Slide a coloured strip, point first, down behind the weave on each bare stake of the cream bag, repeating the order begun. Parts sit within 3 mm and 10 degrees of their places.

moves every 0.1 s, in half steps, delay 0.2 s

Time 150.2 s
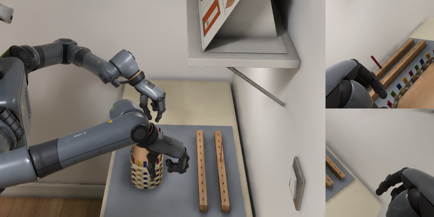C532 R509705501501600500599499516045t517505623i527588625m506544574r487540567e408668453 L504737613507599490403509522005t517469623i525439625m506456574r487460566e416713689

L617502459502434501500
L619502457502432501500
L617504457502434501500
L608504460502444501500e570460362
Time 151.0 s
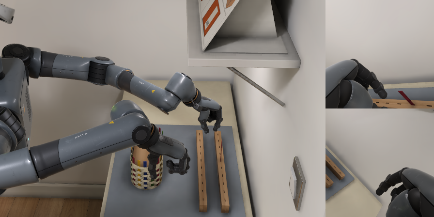C532 R509705500501600500599499516045t517505623i527588625m506544574r487540567e408668453 L549737596508600499418507444005t517469623i525438625m506456575r487460567e450704636

L511502500
L502500501
hold
L500502500
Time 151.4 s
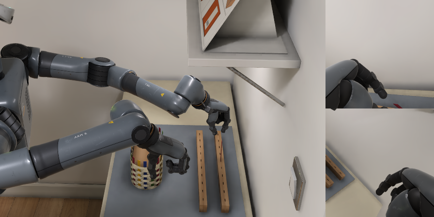C532 R509705501501600500599499516045t517505623i527588625m506544574r487540567e408668453 L553737595509600500419507442005t517469623i525438625m506456575r487460567e451702631

L511520500
L520542498
L518550498
L509548499t500499500i500501500
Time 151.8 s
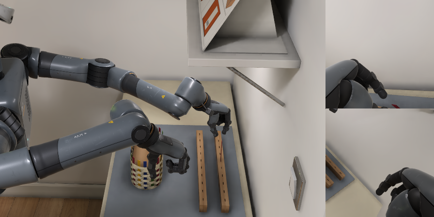C532 R509705501501600500599499516045t517505623i527588625m506544574r487540567e408668454 L555742595510600500419508442005t517469623i525438625m506456575r487460567e451703628

L503532499
L500516500t501495499i500505498m500500499r500500498
L500506500t500497500i500503500m500500501r500499500
Li500503501m500500501
